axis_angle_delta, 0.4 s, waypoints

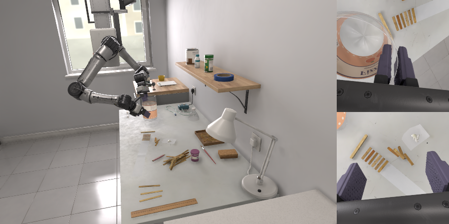R 204 -459 229, 64 31 -70, 54 -84 12, 94. L 248 -240 260, 13 -40 -91, -69 -70 20, 9. Base. Camera 99 -1850 791, 18 91 -37, 98 -21 -4

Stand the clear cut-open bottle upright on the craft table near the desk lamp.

left position: 0.0 0.0 0.0; rotation: 0.03 0.12 -0.99 0.2; gripper: 0.8
base: -0.1 -0.4 0.1
